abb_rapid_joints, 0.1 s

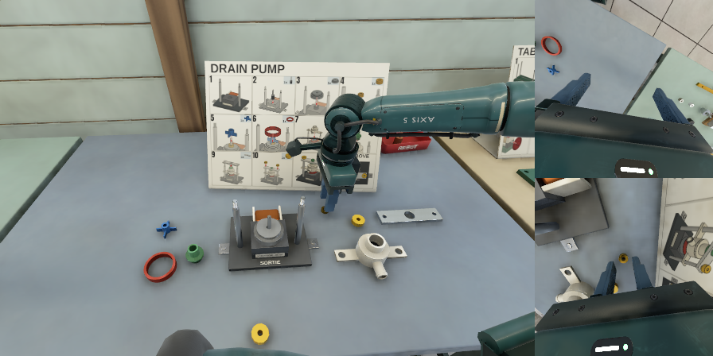R joints 99 52 -113 101 -87 74 -31, 463 -262 837, 0 0 -100, 98 -20 0, 30. L joints 105 71 -86 108 101 -106 39, 402 348 1014, 0 0 -100, 0 100 0, 110. Torso joints 330. Base. Head -16 42. Camera 110 -23 1265, 72 -20 -67, -27 -96 0
T_ROB_R: MoveAbsJ [99.1,51.8,-112.9,101.1,-87.3,73.6,-30.6], vmax, fine, tool0;
T_ROB_R: g_MoveTo 29.7;
T_ROB_L: MoveAbsJ [105.1,70.8,-86.0,108.4,100.8,-105.6,39.3], vmax, fine, tool0;
T_ROB_L: g_MoveTo 110.0;
Set_torso [329.7];
Set_base [0.0,0.0,0.0];
Set_head [-15.7,41.8];

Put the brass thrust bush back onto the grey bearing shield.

T_ROB_R: MoveAbsJ [98.9,51.9,-113.0,101.1,-87.6,73.3,-30.5], vmax, fine, tool0;
Set_base [0.1,-0.1,0.0];
